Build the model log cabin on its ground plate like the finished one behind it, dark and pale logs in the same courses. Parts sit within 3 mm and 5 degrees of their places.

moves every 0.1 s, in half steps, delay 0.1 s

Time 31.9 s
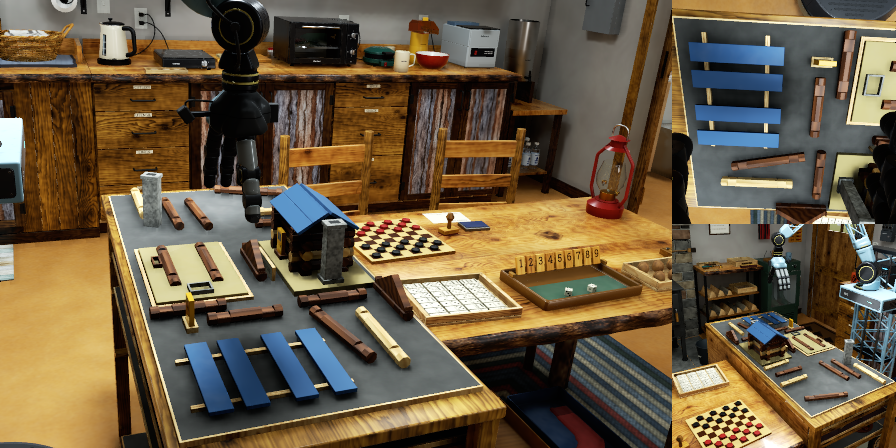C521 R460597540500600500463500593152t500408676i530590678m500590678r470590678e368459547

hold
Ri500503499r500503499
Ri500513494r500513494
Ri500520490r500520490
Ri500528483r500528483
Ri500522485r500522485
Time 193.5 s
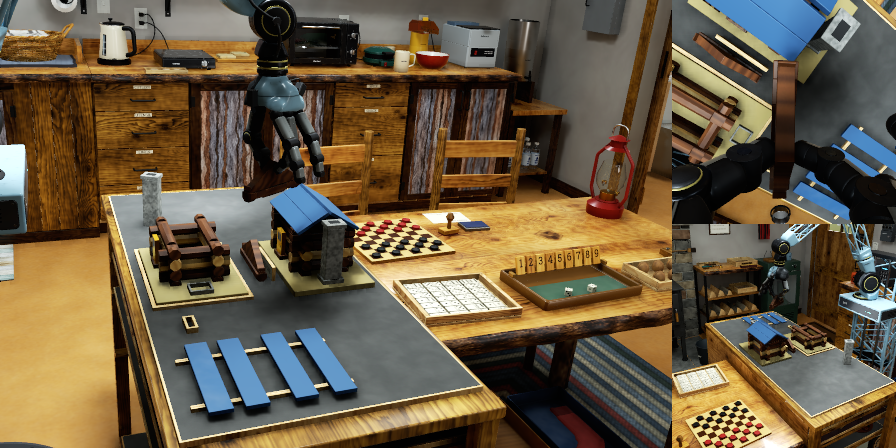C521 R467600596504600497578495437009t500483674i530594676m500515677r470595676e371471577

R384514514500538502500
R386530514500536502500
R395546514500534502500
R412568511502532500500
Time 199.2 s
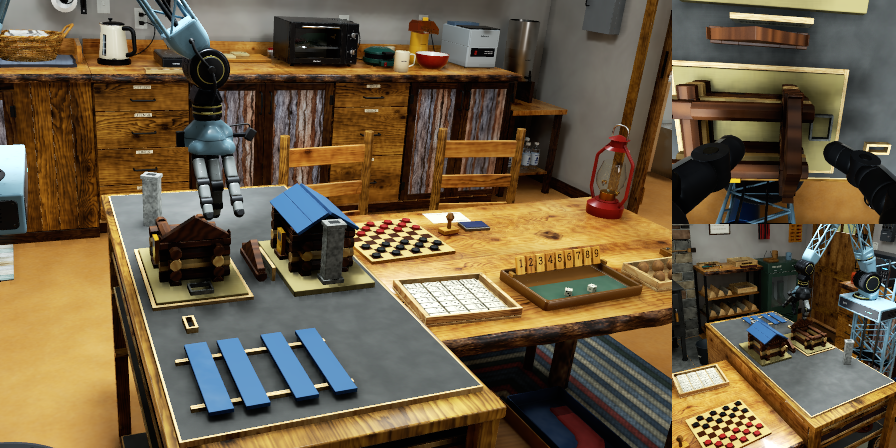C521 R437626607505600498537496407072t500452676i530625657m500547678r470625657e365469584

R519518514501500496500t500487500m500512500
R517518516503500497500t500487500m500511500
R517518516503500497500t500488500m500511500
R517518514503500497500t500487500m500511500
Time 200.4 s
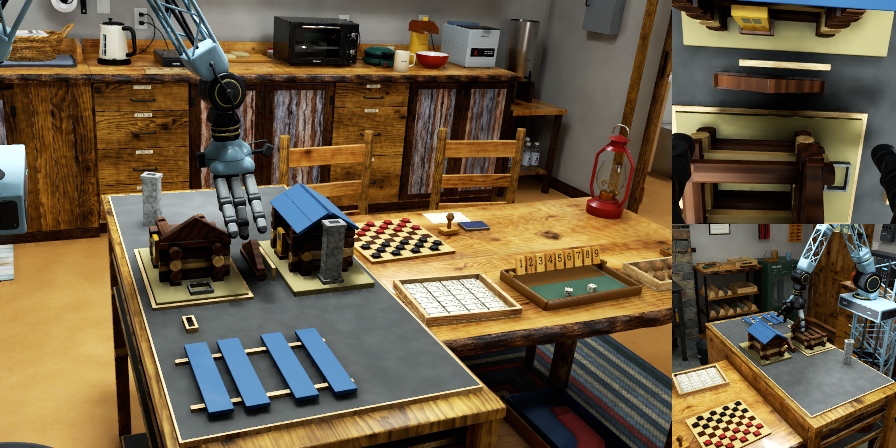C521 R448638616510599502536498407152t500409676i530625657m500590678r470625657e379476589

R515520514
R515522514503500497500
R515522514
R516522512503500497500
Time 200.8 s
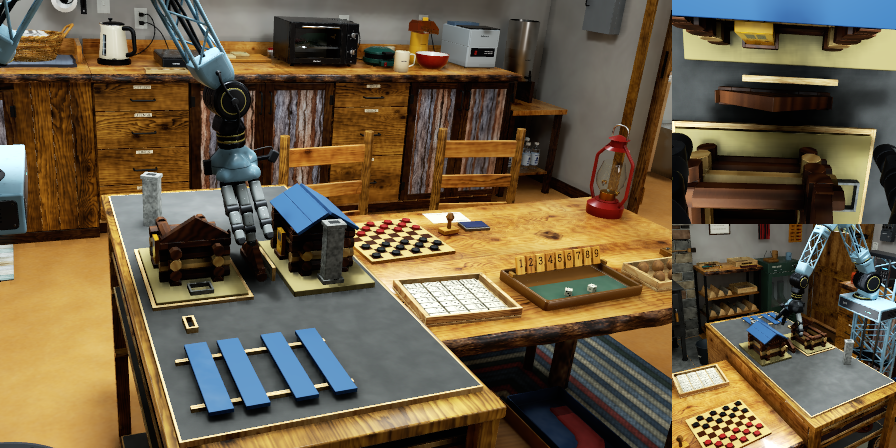C521 R452642619512599503536499407152t500408676i530625657m500590678r470625657e384479591

R516522512e522516503
R514522511501500496500e522516503
R514524511501500496500e523516507
R512524511503500497500e522514511
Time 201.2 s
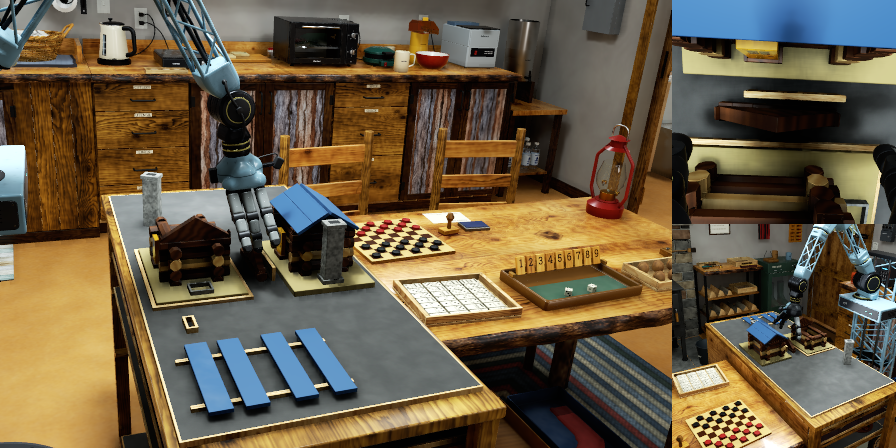C521 R455647622514599504536499407152t500407676i530625657m500590678r470625657e389482592

R510526508e522516511
R510528508
R509526506500500498500
R505522505
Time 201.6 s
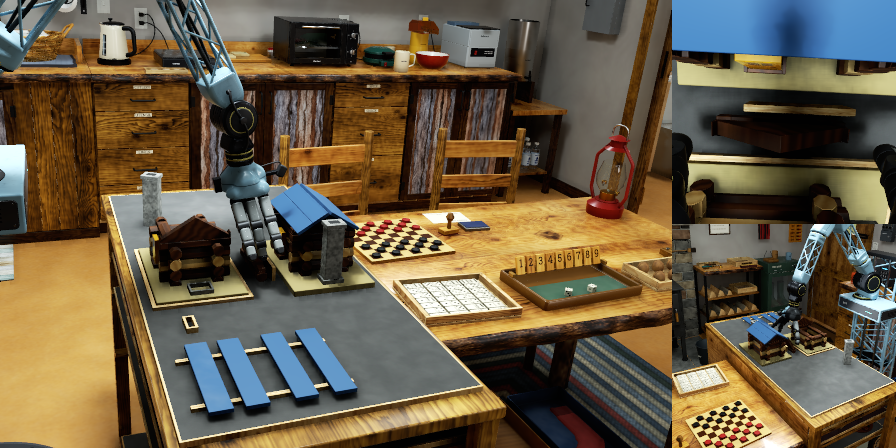C521 R457652624515599506536500407152t500407676i530625657m500590678r470625657e393485594

R502516502
R500510500502500498500
hold
hold
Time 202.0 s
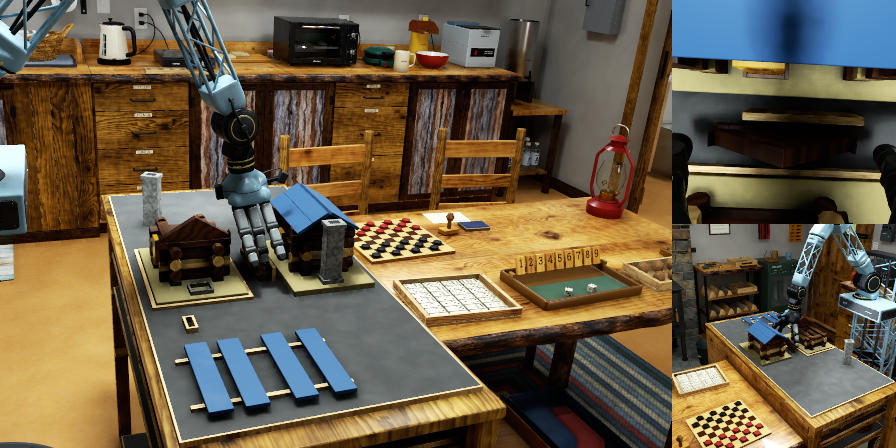C521 R458656625516599506536500407152t500407676i530625657m500590678r470625657e396487596

hold
hold
R500512502
R500526502
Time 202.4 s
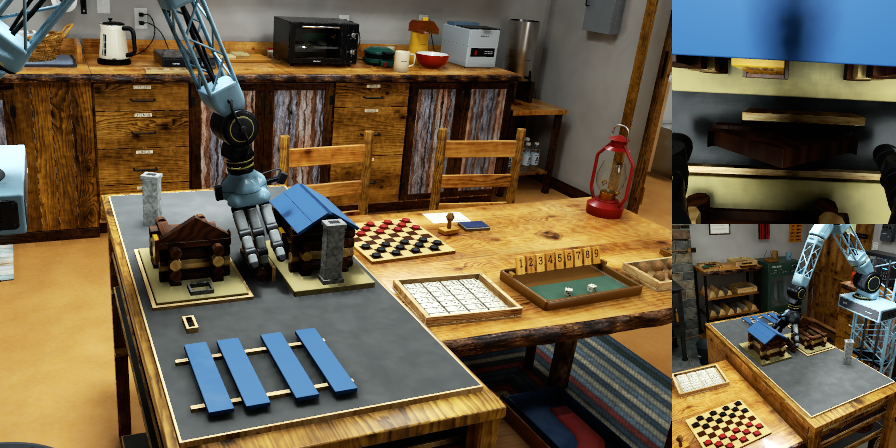C521 R458656625516598507536500407152t500407676i530625657m500590678r470625657e396488595

R500536502
R502536502498502500500
R500532502
R500524502
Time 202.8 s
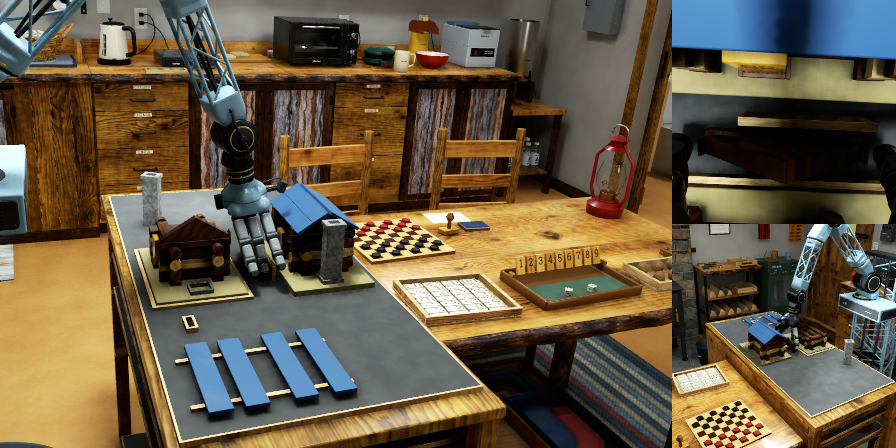C521 R458662625516599506536500407152t500407676i530625657m500590678r470625657e400491598

R498512498
hold
hold
Rt500502500m500498500
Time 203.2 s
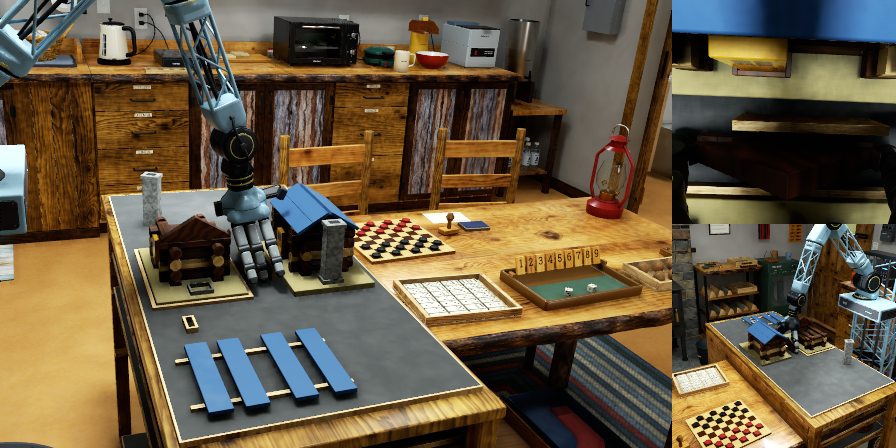C521 R458666625516599506536500407152t500407676i530625657m500590678r470625657e402493600

Rt500505500m500495500
R500500500
Rt500504500m500498500
Rt500501500
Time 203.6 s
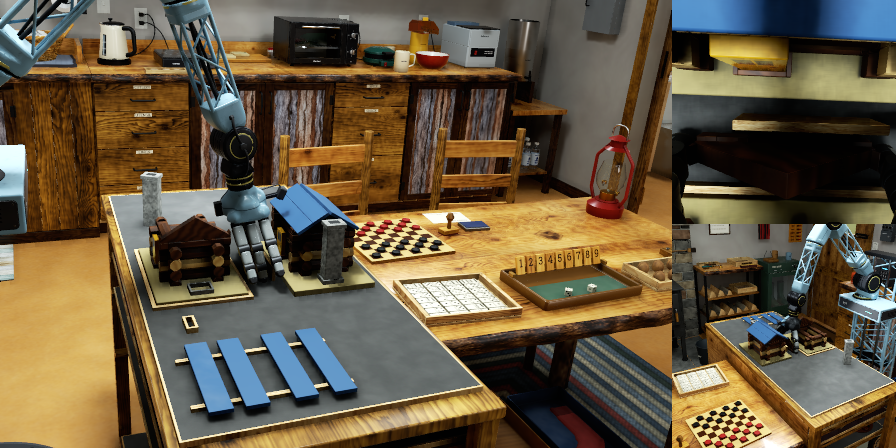C521 R458666625516599506536500407151t500412676i530625657m500586678r470625657e402493601

Rt500511504i500498502m500480505r500497503
Rt500524506i500495505m500458506r500493506
Rt500535507i500491508m500443504r500493506
Ri500491507m500446503r500492506
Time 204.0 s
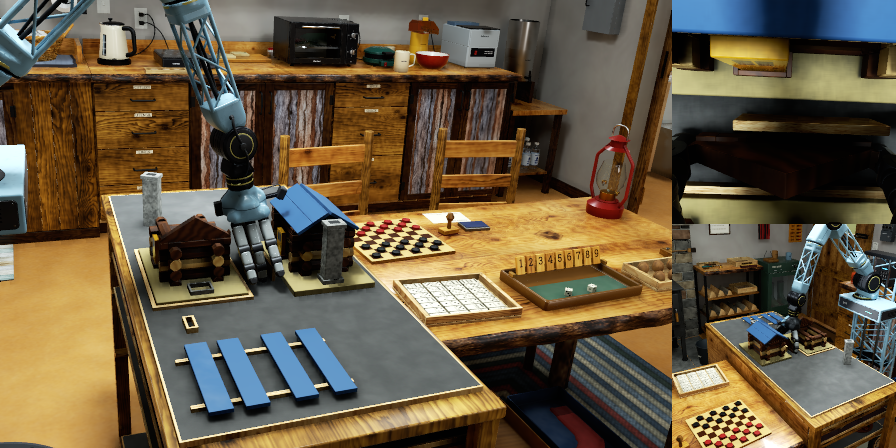C521 R458666625516599506536500407144t500414677i530621660m500582679r470621661e402493601

Rt500535505i500492506m500445502r500492506
Ri500492506r500492506
Ri500492505r500492505
Rt500533505i500492505r500492505
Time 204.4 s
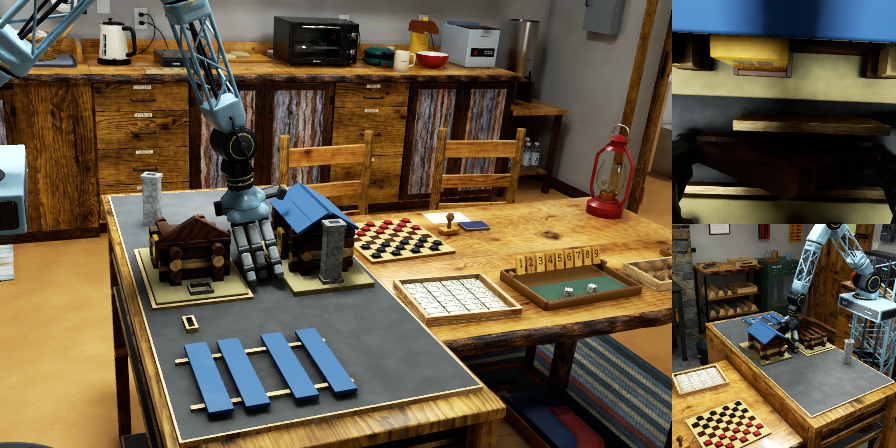C521 R458666625516599506536500407143t500416677i530612668m500583679r470612668e402493601

R500498500i500495503r500493505
R500490500i500494503r500492505
R500480500r500495503
R500468500500494500500i500495502r500501499
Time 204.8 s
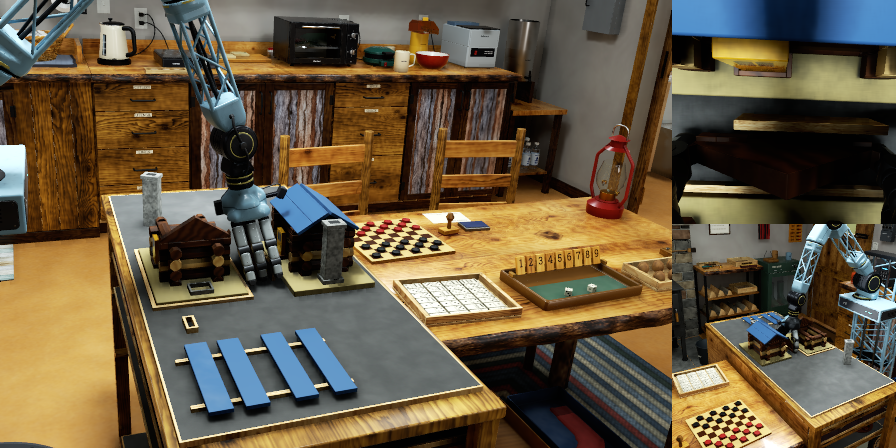C521 R458664625516599506536500407142t500416677i530603673m500582679r470602674e401493600

R498456500500486500500i500495502r500501499
R496446501500478500500i500495502
R489440502500472500500t500535506i500495502m500447502r500498501
R487438501500468500500r500497501
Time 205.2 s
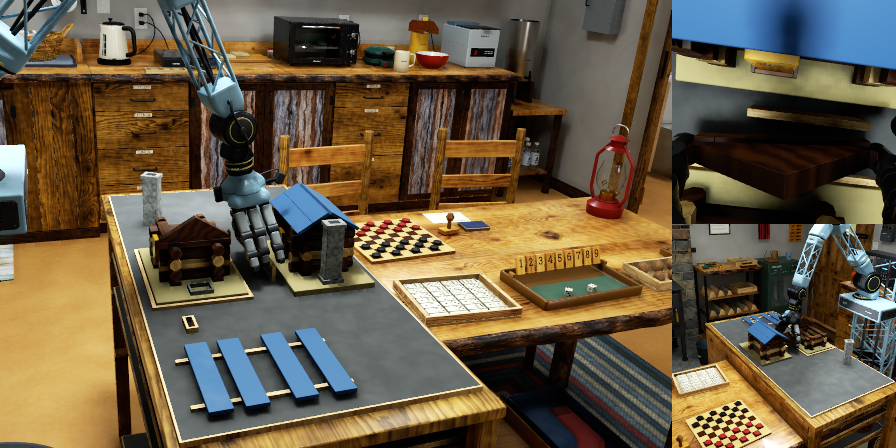C521 R457655625516598507546499411142t500415677i530597675m500581679r470602673e396488595

R483440502500464500500e467470436
R477444503502464502500t500534505r500497501e469474436
R475448503502464502500m500445502r500496502e467476444
R472452506502464502500e467478454
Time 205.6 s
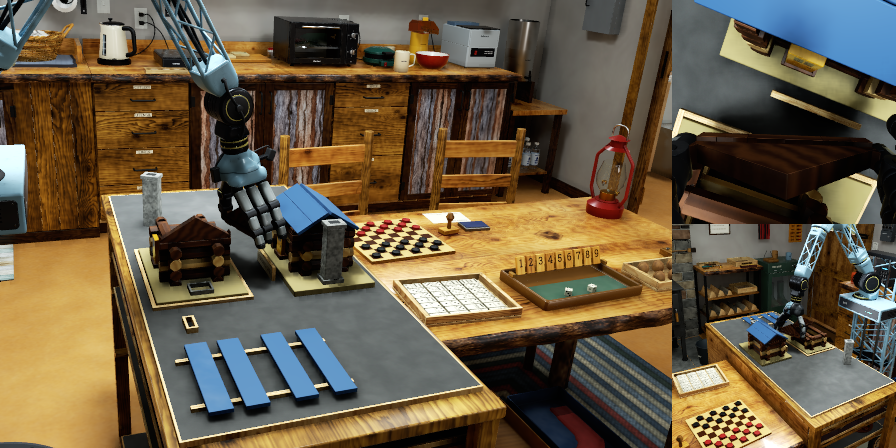C521 R453643626514598511566499425143t500416677i530595676m500582679r470599675e389481584

R468458505500462500500e469482456
R466462505500464500500t500532505m500447503r500498501e470484461
R464464505500464502500e469486465
R463464508502464502500t500531505m500449503e470486469
